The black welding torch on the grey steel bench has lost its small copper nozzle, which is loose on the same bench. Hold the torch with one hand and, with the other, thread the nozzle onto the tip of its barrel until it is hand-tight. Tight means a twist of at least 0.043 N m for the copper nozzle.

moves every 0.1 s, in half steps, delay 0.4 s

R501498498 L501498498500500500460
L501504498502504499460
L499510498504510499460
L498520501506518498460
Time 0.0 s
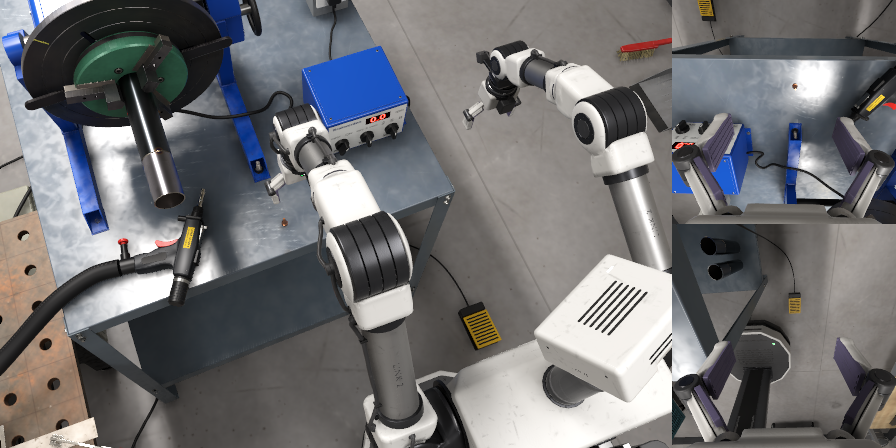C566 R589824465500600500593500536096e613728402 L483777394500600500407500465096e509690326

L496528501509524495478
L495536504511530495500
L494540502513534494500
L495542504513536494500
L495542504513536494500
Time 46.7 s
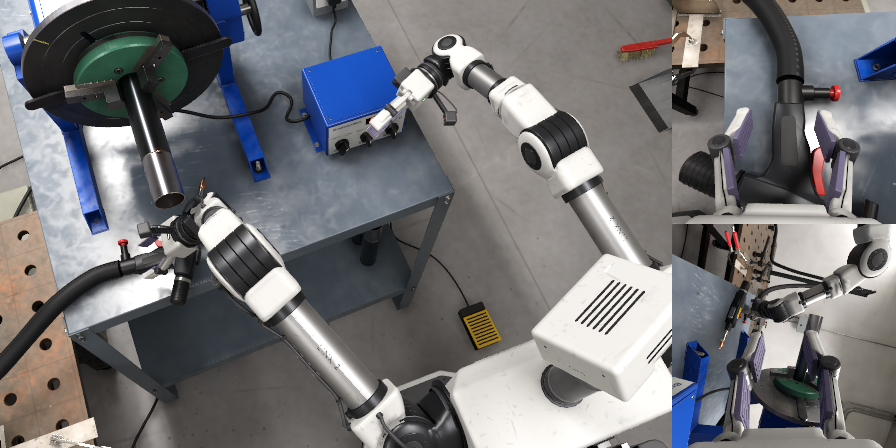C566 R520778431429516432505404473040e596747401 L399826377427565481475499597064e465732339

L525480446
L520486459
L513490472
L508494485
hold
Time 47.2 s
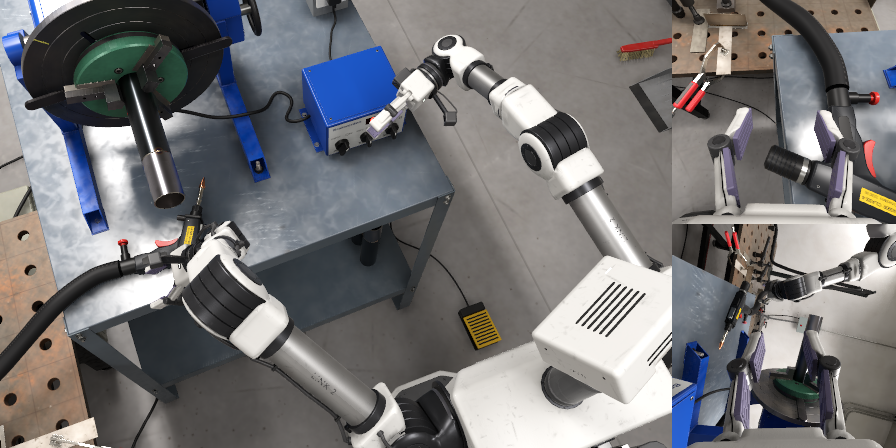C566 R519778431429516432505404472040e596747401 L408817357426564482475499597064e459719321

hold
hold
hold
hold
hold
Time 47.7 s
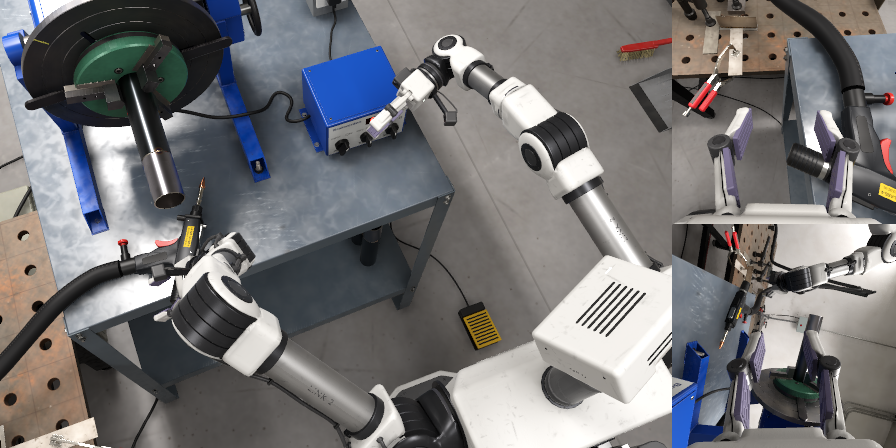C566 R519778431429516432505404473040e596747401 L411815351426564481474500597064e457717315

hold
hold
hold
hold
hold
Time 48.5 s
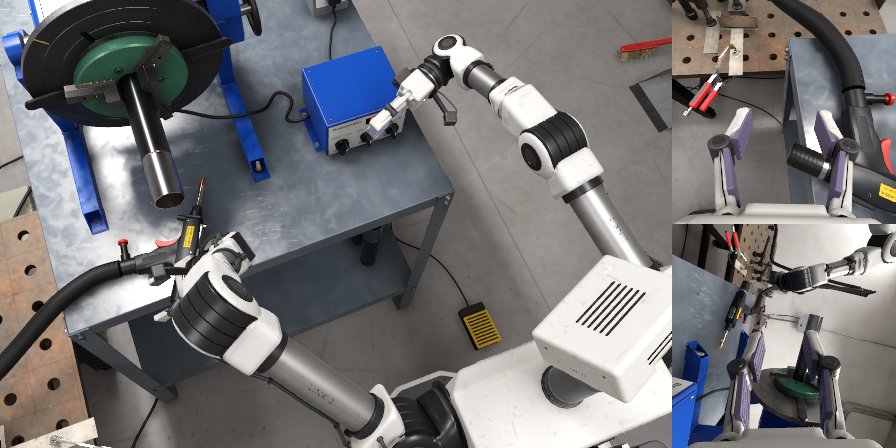C566 R519778431429516432505404473040e596747401 L411815351426564480474500597064e458717315

done
